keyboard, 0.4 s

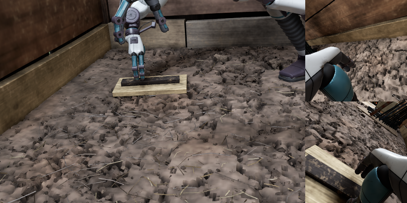R -98 509 1507, 4 100 -4, -4 -4 -100, 70, tips 21 19 153, 29 110 155, 5 110 154. L -48 212 984, 0 100 0, 86 0 50, 119, tips 21 14 152, 30 -130 154, 6 -130 154. Camera 584, -4 40 92, 100 9 0

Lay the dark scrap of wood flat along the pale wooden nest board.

R> r56 w1 z14 thumb 0 -3 1 index 0 -1 0 middle 0 -1 0
